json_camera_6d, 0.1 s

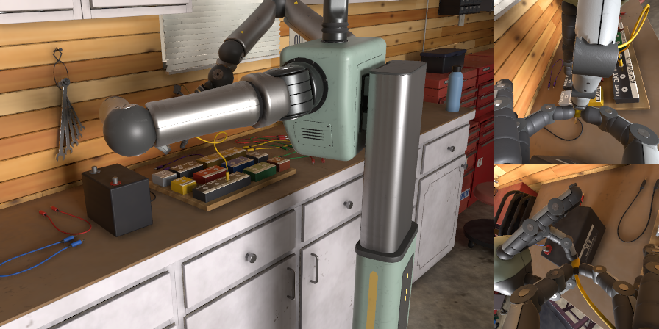R -240 -91 1482, -69 72 6, 27 18 95, 5, tips 0 -13 144, 23 88 140, 0 10 146, -23 86 142. L -259 -71 1486, 29 15 95, 70 64 -31, 6, tips 0 14 129, 23 -86 142, 0 -10 130, -23 -87 141. Base. Camera 658, -2 -94 -33
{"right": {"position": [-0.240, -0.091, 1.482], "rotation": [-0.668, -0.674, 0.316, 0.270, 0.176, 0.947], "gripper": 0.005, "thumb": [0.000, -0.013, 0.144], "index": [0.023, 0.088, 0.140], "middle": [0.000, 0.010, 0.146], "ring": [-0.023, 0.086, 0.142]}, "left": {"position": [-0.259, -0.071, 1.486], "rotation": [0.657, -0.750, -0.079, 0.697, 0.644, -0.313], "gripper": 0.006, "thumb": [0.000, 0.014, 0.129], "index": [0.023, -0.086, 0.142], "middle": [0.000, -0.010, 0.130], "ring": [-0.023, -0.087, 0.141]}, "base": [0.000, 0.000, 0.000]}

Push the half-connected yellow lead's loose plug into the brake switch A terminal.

{"right": {"position": [-0.239, -0.091, 1.482], "rotation": [-0.668, -0.674, 0.316, 0.270, 0.176, 0.946], "gripper": 0.000, "thumb": [0.000, 0.010, 0.132], "index": [0.023, 0.086, 0.141], "middle": [0.000, -0.023, 0.125], "ring": [-0.023, 0.089, 0.140]}, "left": {"position": [-0.260, -0.071, 1.486], "rotation": [0.657, -0.750, -0.079, 0.698, 0.644, -0.314], "gripper": 0.008, "thumb": [0.000, 0.015, 0.128], "index": [0.023, -0.087, 0.141], "middle": [0.000, -0.010, 0.130], "ring": [-0.023, -0.087, 0.141]}, "base": [0.000, 0.000, 0.000]}
